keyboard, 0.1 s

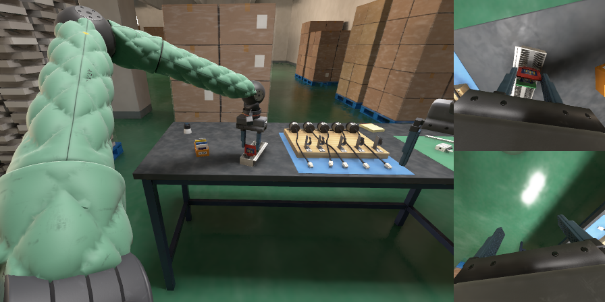R 401 209 327, 0 100 0, -68 0 73, 110. L 94 366 767, 1 100 0, -90 1 43, 49. Camera 438, 0 45 89, 100 0 0

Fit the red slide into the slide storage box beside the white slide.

L> r10 x5
